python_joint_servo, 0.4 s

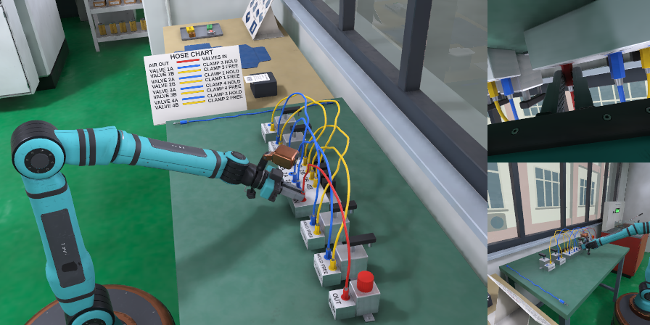R joints -43 -3 122 -89 27 103, 636 401 65, 88 20 -44, -23 97 0, 13. Base. Camera 939 -778 1001, -31 77 -55, 94 34 -7
arm.servo_j([-0.753, -0.053, 2.122, -1.554, 0.467, 1.798])
arm.gripper.move(0.013)
base.move(0.000, 0.000, 0.000)

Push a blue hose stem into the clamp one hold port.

arm.servo_j([-0.760, -0.067, 2.126, -1.529, 0.474, 1.773])
arm.gripper.move(0.023)
